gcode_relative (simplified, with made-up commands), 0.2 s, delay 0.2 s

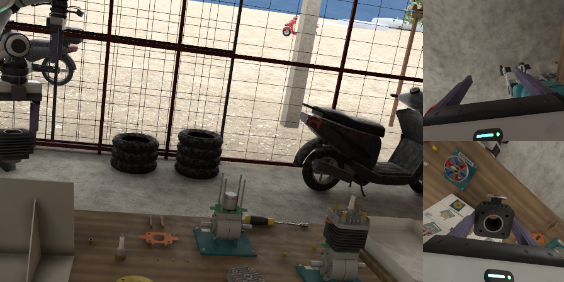R 327 -461 264, 0 0 -100, 87 48 0, 92. L 325 298 416, 0 0 -100, 0 -100 0, 128. Base. Camera 594 -1721 638, 20 95 -24, 98 -17 14

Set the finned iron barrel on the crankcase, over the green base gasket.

T1 G91 G1 X7.5 Y3.6 Z7.5 A0.3 B-0.3 C-9.3 S70.5
